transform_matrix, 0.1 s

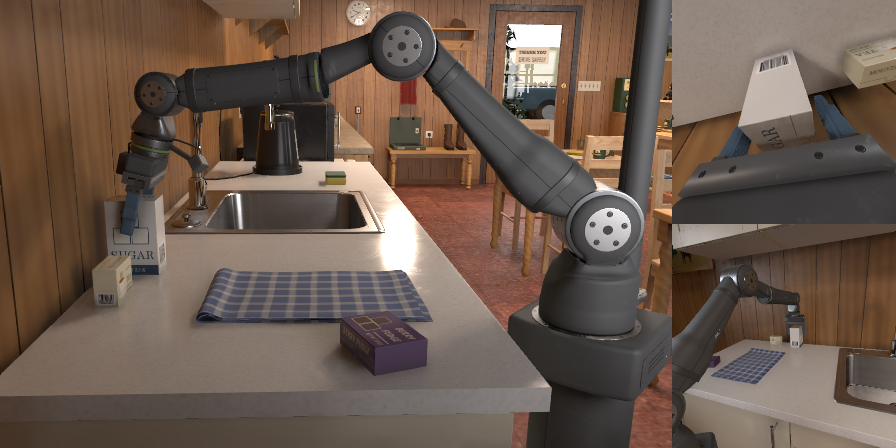R 489 -616 88, 18 -18 -97, 71 71 0, 83. Camera 1038 347 330, -72 -65 -23, -67 74 1
matrix: -0.682 0.709 0.180 0.489 0.684 0.706 -0.183 -0.616 -0.257 -0.002 -0.966 0.088; gripper: 0.083

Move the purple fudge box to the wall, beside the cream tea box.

matrix: -0.681 0.709 0.182 0.473 0.684 0.705 -0.185 -0.600 -0.260 -0.001 -0.966 0.123
